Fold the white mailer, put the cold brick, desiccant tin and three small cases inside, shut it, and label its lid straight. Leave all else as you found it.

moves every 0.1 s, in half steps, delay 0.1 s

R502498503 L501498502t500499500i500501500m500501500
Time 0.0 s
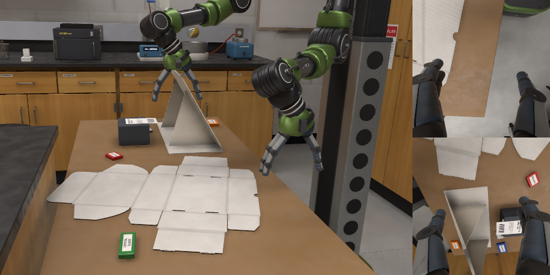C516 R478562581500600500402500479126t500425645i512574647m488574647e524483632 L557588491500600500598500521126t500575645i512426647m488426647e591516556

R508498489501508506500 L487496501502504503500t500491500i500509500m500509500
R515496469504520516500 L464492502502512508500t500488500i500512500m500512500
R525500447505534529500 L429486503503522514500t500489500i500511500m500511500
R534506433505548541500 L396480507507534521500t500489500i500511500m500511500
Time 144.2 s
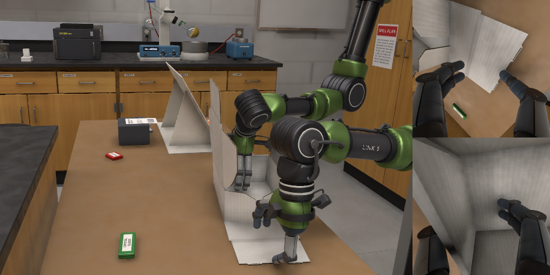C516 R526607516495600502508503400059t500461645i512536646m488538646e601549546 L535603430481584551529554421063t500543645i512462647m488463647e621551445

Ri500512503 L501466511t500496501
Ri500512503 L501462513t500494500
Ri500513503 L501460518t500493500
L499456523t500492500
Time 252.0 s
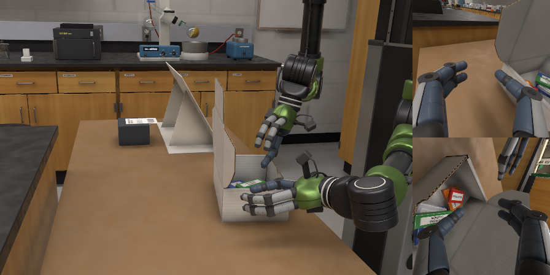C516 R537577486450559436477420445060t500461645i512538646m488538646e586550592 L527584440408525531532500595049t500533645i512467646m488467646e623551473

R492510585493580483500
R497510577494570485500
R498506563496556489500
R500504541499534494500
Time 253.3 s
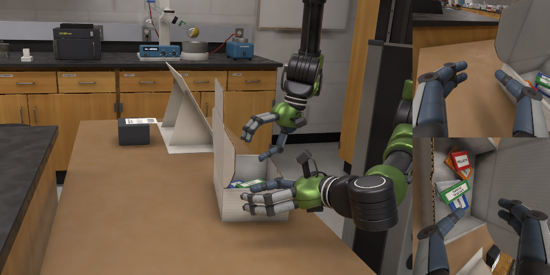C516 R535579505429564470441423474060t500461645i512538646m488538646e587549598 L527584440408525531532500595049t500533645i512467646m488467646e623551473

R501438502e499448498 L503438501e500448500
R503434501e499446498 L503434501e500446500
R503436501e499446498 L503434501e500446500
R503442501e500446500 L501440502e499446498
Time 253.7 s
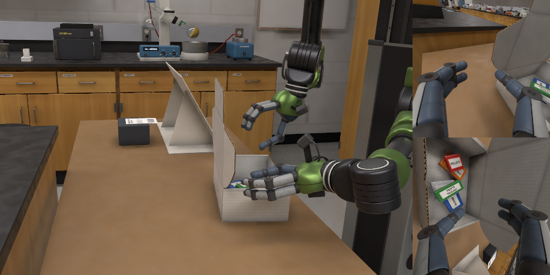C516 R535570505429564470441423475060t500461645i512538646m488538646e587541598 L527575440408525531532500595049t500533645i512467646m488467646e623543473

R501444502e500446500 L501444502e499446498
R501444502e500446500 L501446502e499446498
R501446502e500446500 L501446502e499446498
R501446502e500446500 L501446502e499446498
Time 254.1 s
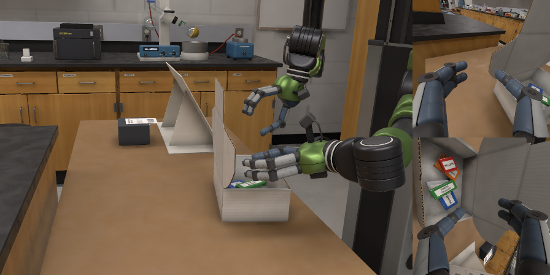C516 R535560505429564470441423474060t500461645i512538646m488538646e587532597 L527565440408525531532500595049t500533645i512467646m488467646e623534473

R501448502e501446502 L501446502e499446498
R501454502e501446502 L503452501e498446497
R501466502e502454503 L503466501e498454497
hold
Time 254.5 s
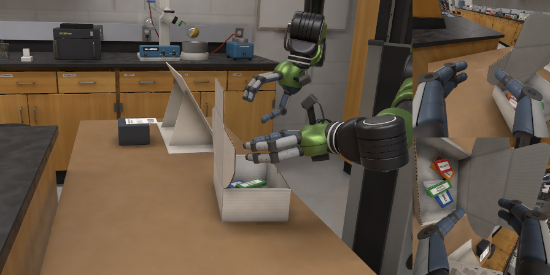C516 R535552505429564470441423475060t500461645i512538646m488538646e587523597 L527557440408525531532500595049t500533645i512467646m488467646e623525473

L501492502
R503498501
R503498501
hold
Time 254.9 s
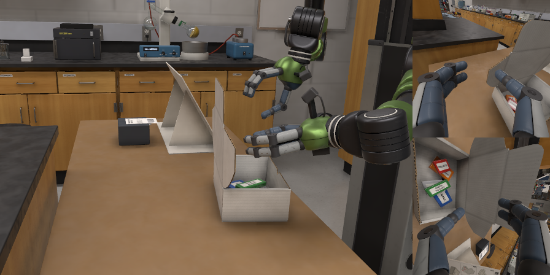C516 R535550505429564470441423474060t500461645i512538646m488538646e587519598 L527555440408525531532500595049t500533645i512467646m488467646e623522473

hold
B499503497
B494511486
R503498501 B487524470
R508496498500500500500 L507498496501500502500 B481537455
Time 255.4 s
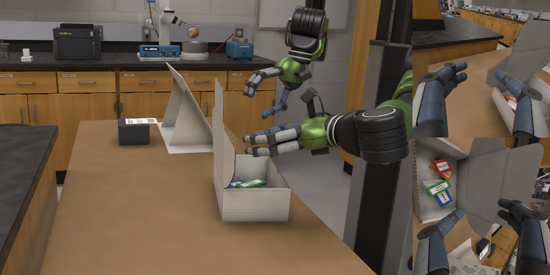C516 R535550506429564471440423476060t500461645i512538646m488538646e590519597 L526555441409525533534500594049t500533645i512467646m488467646e623522472

B477546445
B475550440
B475551439
B477547443
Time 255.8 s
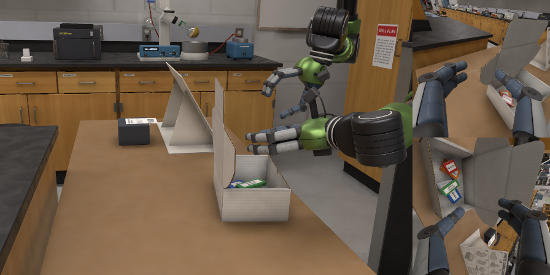C516 R549549505425564483438423485060t500461645i512538646m488538646e616519587 L529554442415524547548500588049t500533645i512467646m488467646e629522458

B481538452
R494502506 B486527465
B492514482
hold
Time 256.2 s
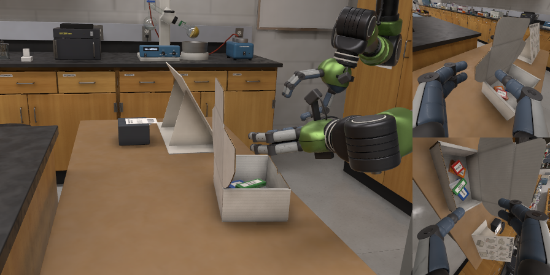C516 R560549502424564494436423494060t500461645i512538646m488538646e638519575 L531555443423524559560500580049t500533645i512467646m488467646e632522445

hold
hold
hold
hold
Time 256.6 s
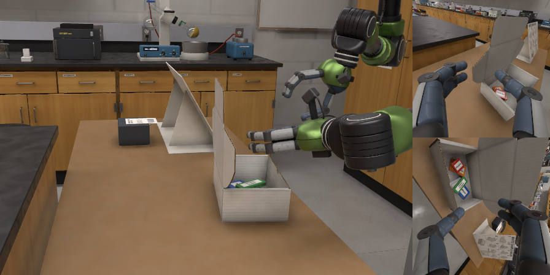C516 R559550504424564494436424495060t500461645i512538646m488538646e640519574 L530555445423525559561500579049t500533645i512467646m488467646e632522445

hold
hold
hold
hold
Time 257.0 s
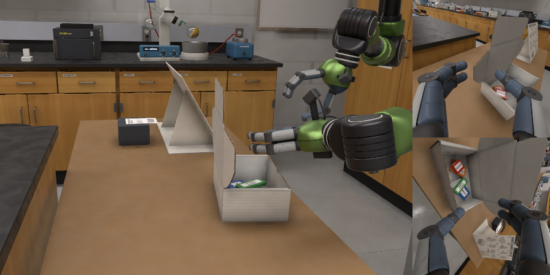C516 R560550503424564495436423495060t500461645i512538646m488538646e639519574 L531555444423524559561500579049t500533645i512467646m488467646e632522444

R479494503t500505500i500495500m500495500 L482514505
R453486499500502500500t500504500i500497500m500497500 L462532505
R421472494502504503500t500503500 L435554511
R396462494504506507500t500504500i500497500m500497500 L417568516
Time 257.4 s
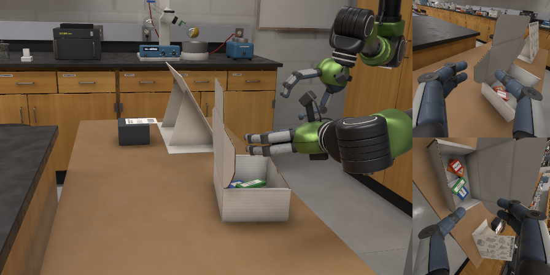C516 R557549503424564495436423495054t500464645i512535646m488535646e639520572 L528557445423524559561500579049t500533645i512467646m488467646e630522443

R380450494501504511500t500510498i500492499m500492499 L419566520
R374444495498502513500t500503500i500498500m500498500 L434554521
R370448497497500511500t500498500 L460534515
R369456495496498505500 L483516510497500499500
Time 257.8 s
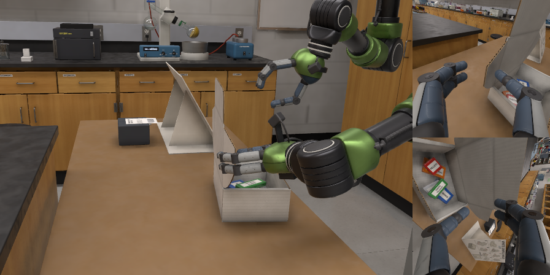C516 R538542502421561497439421496043t500471645i512530646m488530646e630522560 L515567447423524560561500579049t500533645i512467646m488467646e618520437

R366468494498496497500 L497504504
R371484494500496491500
R402516497 Li500500501
R442548498502498499500
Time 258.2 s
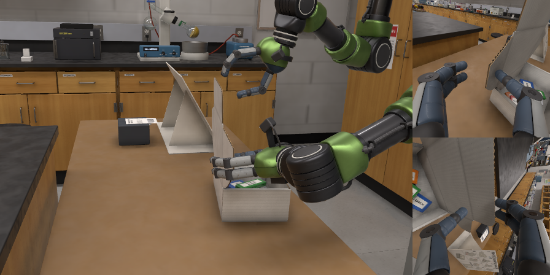C516 R516536500421561494439421496049t500466645i512532646m488532646e615521548 L513569448423525559561500579049t500534645i512467646m488467646e615519436

R478564501500500509500
R497564502498500522500
R511556503496500539500
R518546504496500555500
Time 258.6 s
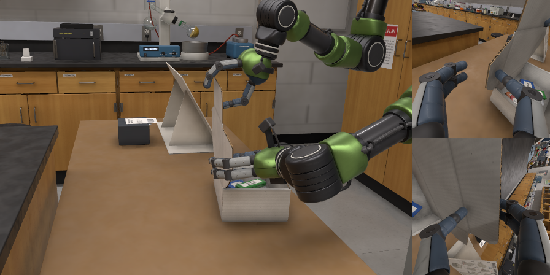C516 R508545500419559495441419496049t500466645i512532646m488532646e613520547 L513570448423525559561500579050t500534645i512467647m488467646e615519436

R524540505495500569500
R528540505494500576500
R531548506495500581500t500502500
R531556506495498581500t500507499i500491499m500491499
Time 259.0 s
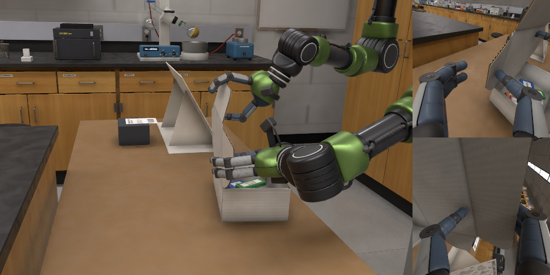C516 R510550500404528495472404498055t500466645i512538646m488538646e627522556 L513569448423525559561500579050t500534645i512467647m488467646e615519436

R529558502495496574500t500512498i500486499m500486499
R525556500494494567500t500514497i500485498m500485498
R524554498495494558500t500494501i500500501m500500501
R521554497495494549500
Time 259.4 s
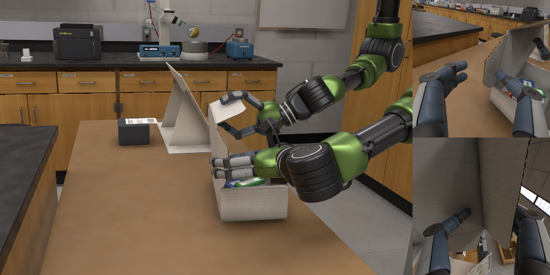C516 R513557501401486495514401500036t500476643i512530646m488529646e631522560 L513570448423525559561500579050t500534645i512467647m488467646e615519436

R519546496496496534500i500503501m500504501
R511530496497496520500m500499500
R505506497499498503500m500495500
R500482500500500484500i500494499
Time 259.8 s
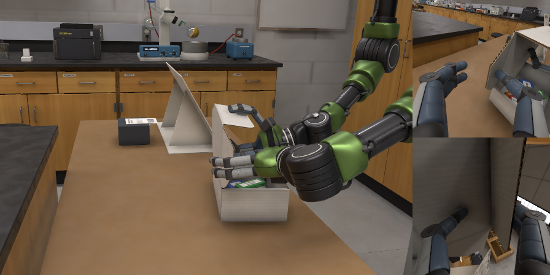C516 R516564501407464494536407502054t500467645i512539647m488539647e627522556 L513569448423525559561500579050t500534645i512467647m488467646e615519436

R497466502502500467500t500498501i500492499m500492499
R494458501503500452500i500492499m500492499
R494456501504500445500i500492499m500492499
R503456501503498443500i500493499
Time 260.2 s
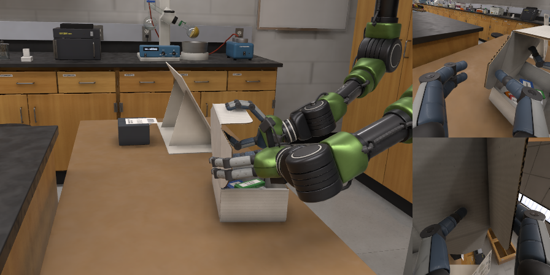C516 R515560501403477494523403501053t500465646i512535647m488535647e631522560 L513570448423525559561500579050t500534645i512467647m488467646e615519436

R516456500502496446500m500495499
R548454503502496462500
R579450511500498479500i500502500m500502500
R599448518499500489500i500504501m500504501
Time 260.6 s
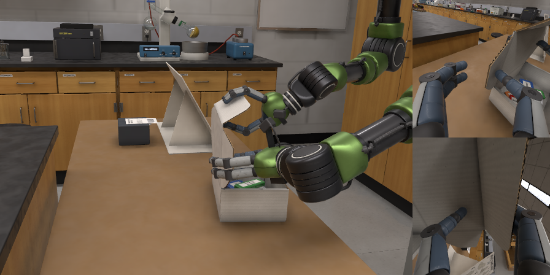C516 R517554502400507493493400499047t500465646i512529646m488529646e635521563 L513570448423525559561500579050t500534645i512467647m488467646e615519436

R601446526496500493500
R566454536483504477500m500502500
R522462547469504460500i500501500
R479468560456502449500
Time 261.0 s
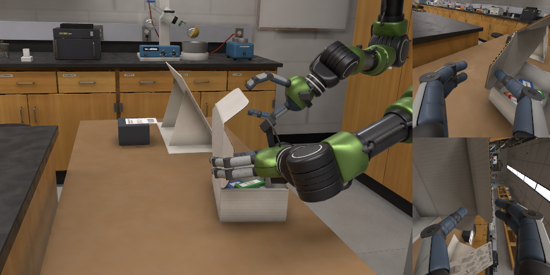C516 R532546505401515493485401502050t500465646i512532647m488532647e642519573 L513569448423525559561500579050t500534645i512467647m488467646e615519436

R455472571448498449500
R444492584448496456500
R439518596449496466500
R441542599445494476500
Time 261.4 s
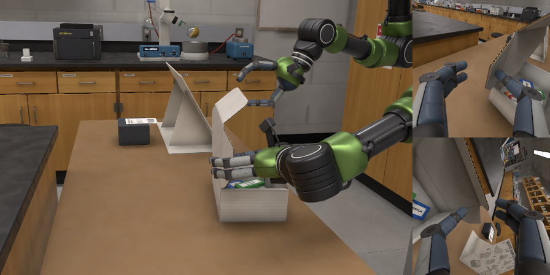C516 R527543516409540486458413526050t500465646i512533647m488533646e647519566 L513570448423525559561500579050t500534645i512467647m488467646e615519436

R442554597437492482500
R448556584429490487500
R451554568422490491500
R454554553421490489500
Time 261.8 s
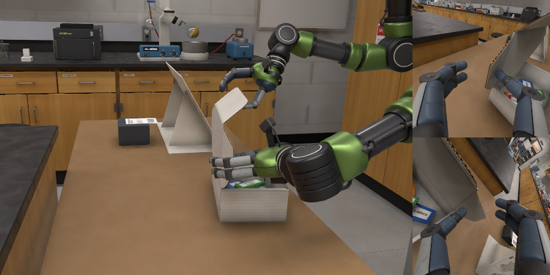C516 R517552531416544467445433550050t500465646i512533647m488533646e641521556 L513569448423525559561500579050t500534645i512467647m488467646e615519436

R456558540421490485500
R460560527423488477500
R467560514428486469500 L502498503
R475550496440486470500 L500498516
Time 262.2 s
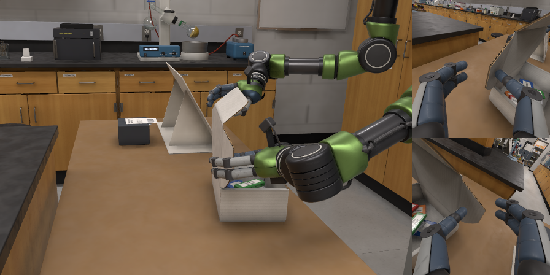C516 R510562537423531445437466569050t500465646i512533647m488533646e624522557 L513569448423525559561500579050t500534645i512467647m488467646e615519436

R485538477455490472500 L497498531500496500500
R494524456471496482500 L496498546
R499512441487502489500 L496500555500494500500
R503504436495504496500 L494498556501494502500
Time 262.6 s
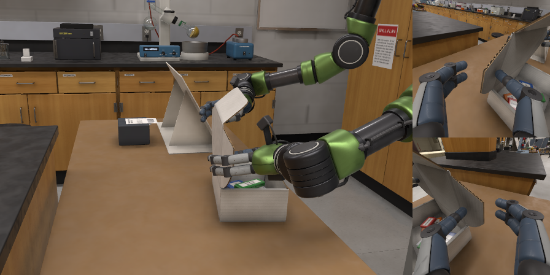C516 R506569535431524432430497571050t500465646i512533647m488533646e609520562 L512570452423525558560500580050t500534645i512467647m488467646e617520438

R504500441499506498500 L496498550501494502500
R503500457 L497498536
hold
hold
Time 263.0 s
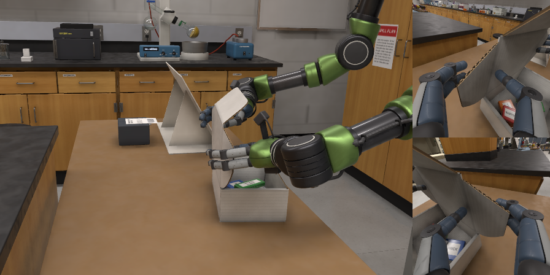C516 R506569525429524433431500573050t500465646i512533647m488533646e611520560 L511569461421525556558500582050t500534645i512467647m488467646e620520441

hold
hold
hold
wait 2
L503498498
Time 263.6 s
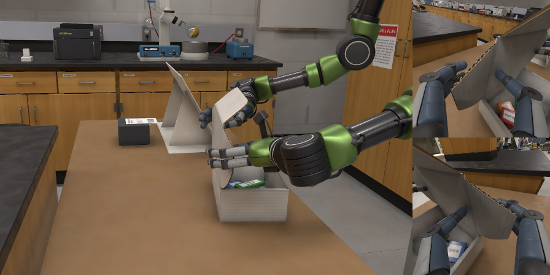C516 R506570524429524434432500573050t500465646i512533647m488533646e612521559 L511569461421524556558500582050t500534645i512467647m488467646e620521441

hold
hold
hold
R504498500500514500500t500504500i500496500m500497500 L504498500500486500500t500497500i500504499m500503500
R507498501498528501500t500506500i500495500m500495500 L507498501500472500500t500495500i500506499m500504500
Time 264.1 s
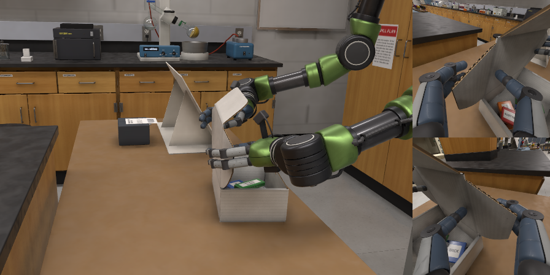C516 R506570524429524434432500573050t500465646i512533647m488533646e611521559 L511569461421524556558500582050t500534645i512467647m488467646e620521441

R513498502498542501500i500495499 L512498500501458502500i500505500
R516496505499550503500i500494499m500495500 L515496498501452502500t500495500i500505500m500504500
R521496504500554500500t500500499i500495500m500501500 L521498500501448502500t500495500i500504500m500504500
R523496503500556500500 L522498502501446502500i500505500m500504500
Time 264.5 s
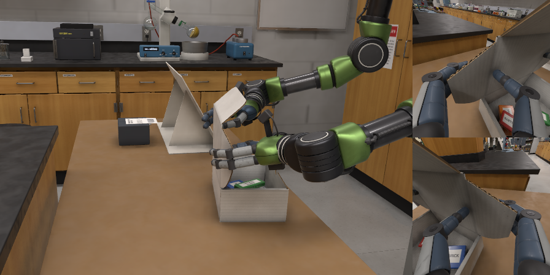C516 R507570524418524448447500585042t500470646i512528646m488529646e622522557 L512569461412524540541500591040t500529645i512473646m488471646e630522445

R523498501498554501500t500505499i500499500m500498500 L523498503501446502500t500496500i500505500m500504500
R524498498499552503500t500512497i500495498m500492498 L524498505500448500500t500496500i500505500m500504500
R528498496501548502500t500519495i500490497m500486497 L527498508500454500500t500496500i500505500m500504500
R528500493500542500500t500518495i500489497m500487497 L529500511500460500500t500496500i500499500m500499500
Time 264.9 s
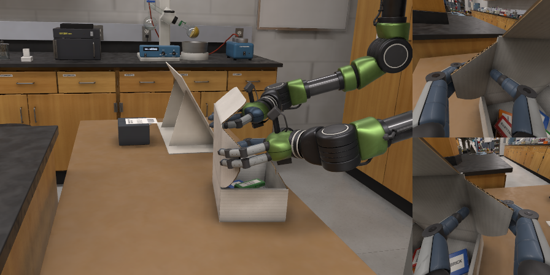C516 R510569525406524475474500597037t500472645i512525646m488528646e637521556 L515569461404524512512500599030t500524645i512478646m488475646e645521448

R531500490500530500500t500513496i500490497m500488497 L531500515500470500500t500496500
R532500487t500509498i500491498m500490498 L531500519t500496500
R529500486500500500500t500507499i500493499m500491498 L529500518500500500500t500496500
R527498487500484500500t500506499i500494500m500492499 L525498516501516502500t500496500
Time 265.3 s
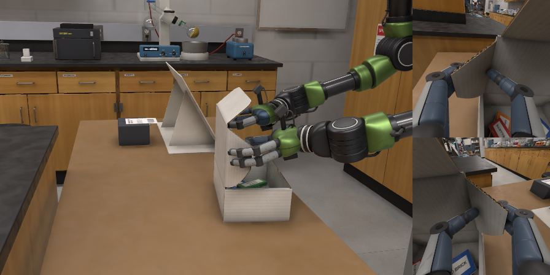C516 R514569524403524493493500600008t500489640i512513643m488516643e645520560 L519569462403525494493500600027t500519645i512477647m488474646e653520446

R522498490500472500500t500505499i500495499m500492498 L518498513501528502500t500496500m500500501
R518500492500464500500t500505499i500494499m500491498 L515500510500536500500t500496500
R513500490500462500500i500493498m500491498 L510500510500538500500t500496500
R509500488500464500500t500504499 L509500511499534498500t500496500i500501500m500501499
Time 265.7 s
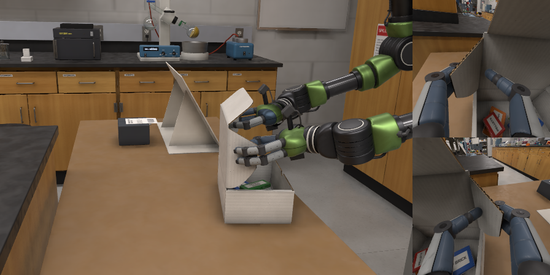C516 R518569522405524482482500598000t500494640i512510643m488513644e646520559 L522569465403524505505500600024t500515645i512475647m488472647e654520447

R506500490500472500500t500505499i500492498m500491498 L505500509499528498500t500496500i500501499m500502499
R503500494500480500500t500505498 L504500507500520500500t500496500i500502499
Rt500506498i500491497 L502500503500512500500t500496500i500502499m500501499
Rt500507497i500490497m500492498 Lt500496500i500501499
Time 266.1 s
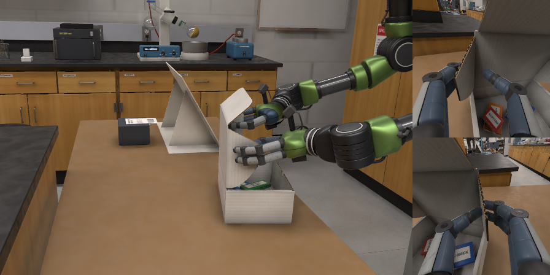C516 R519569521409524467466500594000t500494641i512510644m488510644e643521557 L523569466405524521522500598022t500510645i512471647m488470647e650521448

Lt500498499i500504499m500504499
L501500502500502500500t500493496i500509498m500510498
Rt500508496i500489496m500492497 Lt500488493i500515497m500515497
Lt500488493i500515497m500515497
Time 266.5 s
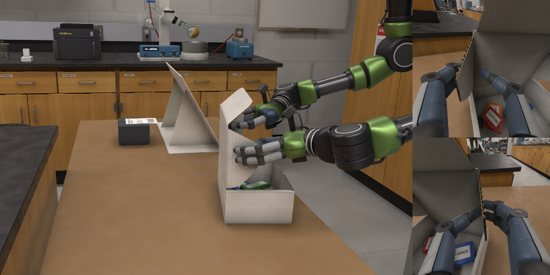C516 R519569521409524465464500593000t500494641i512510645m488510645e642521556 L523569466406524523524500597018t500506644i512471646m488470646e650521449

Lt500491495i500513497m500512497
Lt500495498i500510497m500509497
R502500499 Lm500508498
R502500495 L504502500i500510498
R504500486 L513504495500504504500t500495498m500509498
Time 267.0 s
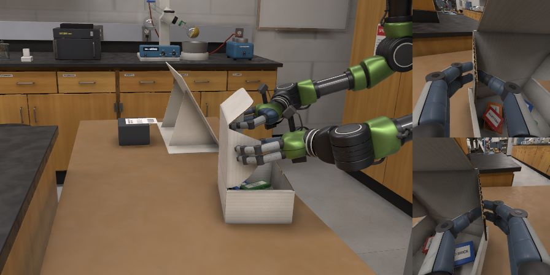C516 R519569520409524465464500593000t500494641i512509645m488510645e642521556 L523569466406524523524500597000t500496639i512479645m488480645e650521449

R511504482499500503500 L526510493502504508500
R523508485497500506500 L537518496502504512500t500494498i500511497
R535514489497500511500 L546526500504502516500t500494497m500510497
R543520494494500515500 L549534502505500518500
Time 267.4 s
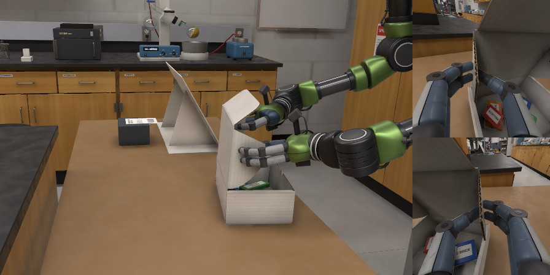C516 R521570519409522465464500593000t500494642i512509645m488510645e643520557 L526570465405520525525500597000t500496640i512479646m488479646e651521449

R545526498494500515500 L549542502505500518500t500493497i500511497m500511497
R543530499494498515500 L545548502504502516500
R541534500494498515500 L540550503506502515500t500493496
R538538502494498515500 L536552503505500513500t500492495
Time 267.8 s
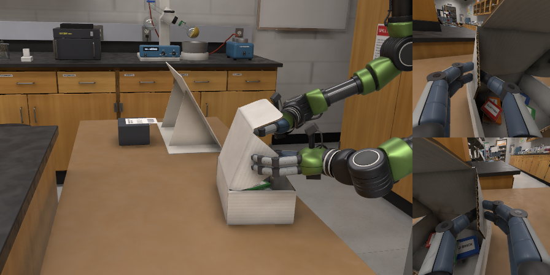C516 R527573519407514465465500594000t500494642i512509644m488511646e646520557 L533575465404509525525501597000t500496641i512480645m488480646e651520450

R536546503494500515500 L528544501504500511500
R533548502495500512500m500489496 L519532501
R526540502496500509500
R518528499 L506512503
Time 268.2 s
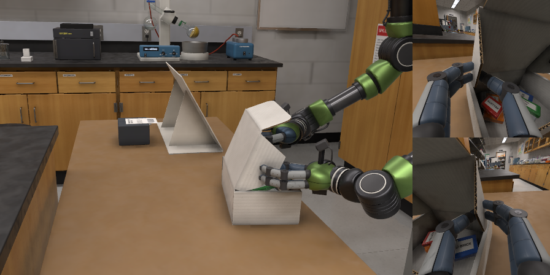C516 R532578519407504465465500594000t500495641i512510645m488511646e644520557 L537580465403501525525501597000t500496641i512480646m488479646e648521449

Lt500491495
R510512497
hold
Rt500507497
